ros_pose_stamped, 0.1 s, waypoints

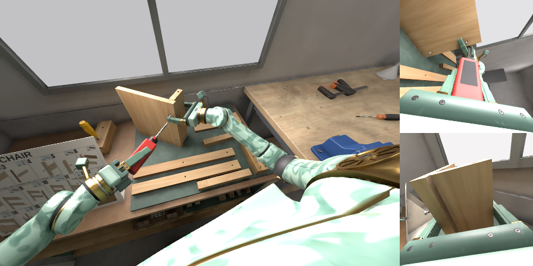R 581 -144 226, 74 65 -18, 66 -75 0, 98. L 401 23 256, 44 -89 -13, -37 -32 87, 42. Base. Head -27 50. Camera 126 -35 625, 57 -29 -77, -45 -89 0
right_pose: {position: {x: 0.5806, y: -0.1435, z: 0.2263}, orientation: {x: -0.719, y: -0.269, z: -0.600, w: 0.225}}
right_gripper: {position: 0.0979}
left_pose: {position: {x: 0.4006, y: 0.0228, z: 0.2558}, orientation: {x: 0.753, y: -0.014, z: 0.303, w: 0.584}}
left_gripper: {position: 0.0418}
base: {forward: 0.0000, left: 0.0000, turn_left: 0.000}
head: {pan: -0.468, tilt: 0.879}

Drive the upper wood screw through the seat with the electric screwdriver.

right_pose: {position: {x: 0.5802, y: -0.1433, z: 0.2260}, orientation: {x: -0.717, y: -0.266, z: -0.603, w: 0.226}}
right_gripper: {position: 0.0599}
left_pose: {position: {x: 0.4004, y: 0.0227, z: 0.2564}, orientation: {x: 0.752, y: -0.014, z: 0.304, w: 0.584}}
left_gripper: {position: 0.0319}
base: {forward: -0.0001, left: 0.0000, turn_left: -0.001}
head: {pan: -0.463, tilt: 0.880}
